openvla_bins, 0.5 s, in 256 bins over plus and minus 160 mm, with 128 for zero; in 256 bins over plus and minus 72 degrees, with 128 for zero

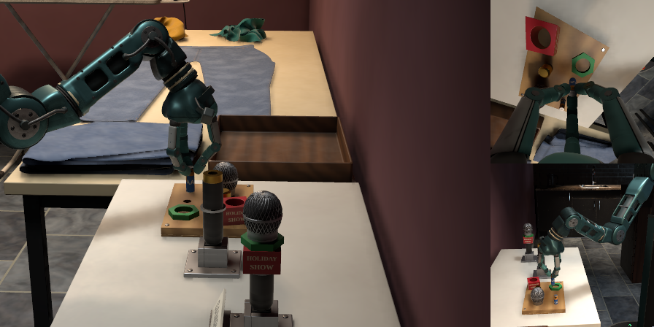R -100 5 1499, 0 94 34, -99 -4 10, 9, tips 0 -12 152, 11 6 151, -11 7 152. Base. Camera 605, 1 -94 -33

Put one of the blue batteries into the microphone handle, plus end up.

149 96 27 128 135 131 0 128 128 128 128 128 128 128 128 128 128 128 128
